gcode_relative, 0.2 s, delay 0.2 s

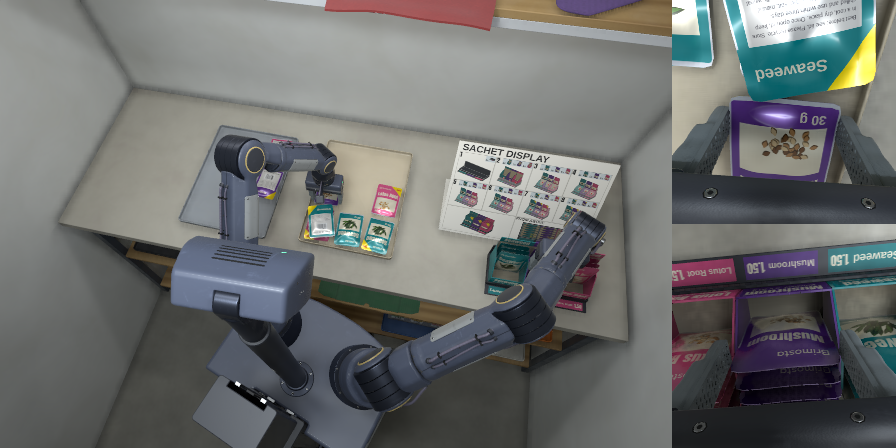R 560 -449 115, -3 -2 -100, -31 95 -1, 82. L 497 231 20, 0 0 -100, -33 94 0, 79. Base. Camera -93 -231 1305, 36 27 -89, 51 -86 -5

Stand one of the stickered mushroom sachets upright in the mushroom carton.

T1 G91 G1 X-0.8 Y1.2 Z22.4 A0.1 B0.2 C-0.1 S94.5
T2 G91 G1 X1.9 Y0.9 Z11.8 A0.0 B0.0 C0.0 S74.6
